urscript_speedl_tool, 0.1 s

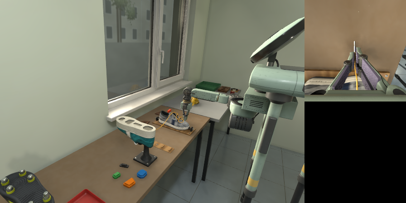R 308 641 1399, 0 100 1, 85 0 -53, 2. Base. Camera 1439, 1 33 94, 100 -3 0

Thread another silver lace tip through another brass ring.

speedl(in_tool([0.128, 0.044, -0.256, 0.19, 0.55, -1.11]), a=5)
rq_move(255)
set_base([0.000, 0.000, 0.00])
